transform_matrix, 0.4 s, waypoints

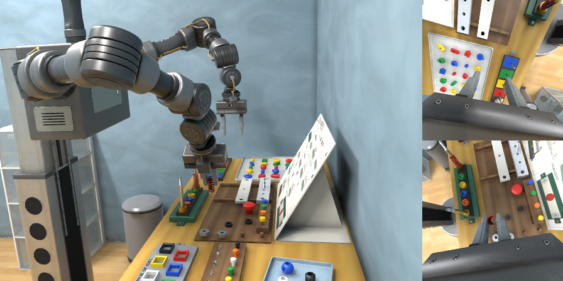R 482 -155 140, 0 50 -87, 100 0 0, 17. L 493 278 182, 0 0 -100, -100 0 0, 54. Base. Camera 687 -1191 502, -18 96 -23, 98 17 -6
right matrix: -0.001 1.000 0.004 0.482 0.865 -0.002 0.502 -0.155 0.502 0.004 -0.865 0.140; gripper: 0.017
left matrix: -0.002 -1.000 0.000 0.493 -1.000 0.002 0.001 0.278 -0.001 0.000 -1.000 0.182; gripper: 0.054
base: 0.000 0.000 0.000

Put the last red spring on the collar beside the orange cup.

right matrix: -0.001 1.000 -0.001 0.384 0.864 0.002 0.504 -0.110 0.504 -0.001 -0.864 0.177; gripper: 0.000
